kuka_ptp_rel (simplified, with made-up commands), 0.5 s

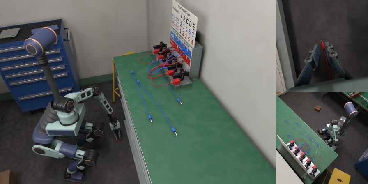R joints -73 108 -19 67 28 17 114, 288 291 62, 12 -22 -97, -91 -42 -1, 20. Torso joints 29. Base. Camera 669 -1027 1772, -8 76 -64, 100 6 -6

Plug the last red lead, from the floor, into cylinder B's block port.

PTP_REL {A1 1.08, A2 -0.11, A3 1.29, A4 -0.22, A5 -4.89, A6 -0.48, A7 3.47}
